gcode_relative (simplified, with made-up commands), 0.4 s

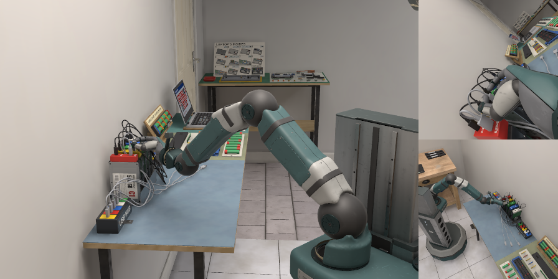R 200 -756 201, 71 -70 10, -70 -71 -2, 6, tips 19 32 107, 18 63 108, 6 43 73. Base. Camera 966 658 681, -59 -76 -29, -79 62 -2

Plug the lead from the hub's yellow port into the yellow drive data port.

G91 G1 X-3.9 Y3.4 Z0.3 A0.0 B0.0 C0.0 S9.8
M100 (thumb) -0.2 -0.9 -2.0
M100 (index) 0.5 -1.7 -0.2
M100 (middle) 0.0 1.0 0.7
M100 (base) -0.2 0.0 -0.1
